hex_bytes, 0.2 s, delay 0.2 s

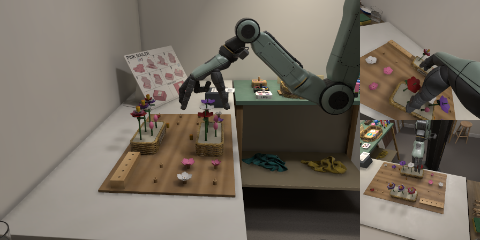R 68 302 982, -2 100 0, -99 -2 13, 115, tips 19 -13 148, 31 125 149, 8 125 150, -13 48 80. Base. Camera 1261, -1 34 94, 100 4 0

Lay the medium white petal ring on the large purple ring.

96483F8627F07F986637B8018518007FE7A88008007A9800800800800800800800
